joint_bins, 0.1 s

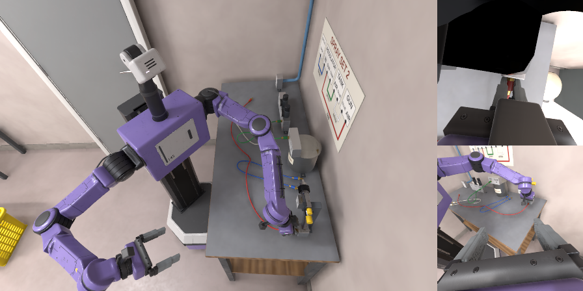R joints 149 97 43 111 122 86 -94, 436 -286 330, 16 89 -42, 99 -16 5, 94. L joints 90 10 65 58 54 84 -107, 663 117 58, 30 27 -91, 67 -74 0, 15. Torso joints 734. Base. Camera 769 -254 1080, -51 37 -77, 69 71 -12

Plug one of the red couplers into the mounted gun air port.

128 128 128 128 128 128 128 255 128 128 128 128 128 128 128 0 128 128 128 128
